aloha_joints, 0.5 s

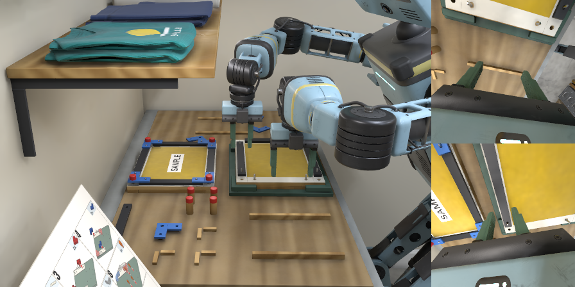R joints 129 15 -104 84 -78 80 -23, 539 -40 117, 0 0 -100, -100 0 0, 35. L joints 121 41 -92 122 92 -89 -10, 418 150 121, 0 0 -100, -100 0 0, 80. Torso joints 389. Base. Camera 577 1239 655, 3 -92 -39, -100 -3 -1
[2.117, 0.713, -1.602, 2.122, 1.604, -1.557, -0.166, 0.73, 2.249, 0.254, -1.821, 1.461, -1.369, 1.393, -0.407, 0.32, 0.389, 0.000, 0.000, 0.000]

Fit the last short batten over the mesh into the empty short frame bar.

[2.117, 0.716, -1.602, 2.125, 1.603, -1.556, -0.167, 0.73, 2.252, 0.251, -1.819, 1.459, -1.367, 1.397, -0.406, 0.32, 0.389, -0.002, 0.005, -0.022]
